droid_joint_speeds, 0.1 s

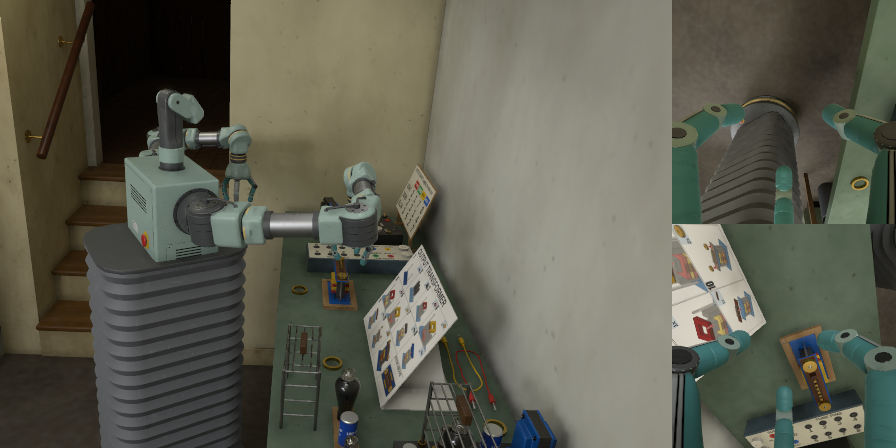R joints 99 46 -88 106 -122 118 102, 480 -231 1079, 0 0 -100, -16 99 0, 70, tips 0 -43 146, 37 21 147, -37 21 146. L joints 92 74 -83 116 -127 120 0, 399 401 1049, 1 0 -100, 100 0 1, 81, tips 0 48 146, 42 -25 146, -42 -24 147. Torso joints 416. Base. Camera -449 -1477 1779, 53 77 -36, 84 -54 8

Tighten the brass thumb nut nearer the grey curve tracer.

done
